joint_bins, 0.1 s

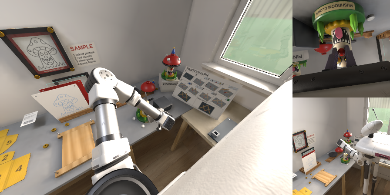R joints 5 112 126 131 140 94 33, 622 -299 862, 86 -6 -50, 3 100 -6, 19. Torso joints 618. Base. Head -31 43. Camera 241 -43 1415, 63 -38 -68, -52 -85 0

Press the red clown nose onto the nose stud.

127 128 128 127 128 126 129 1 128 128 128 128 128 128
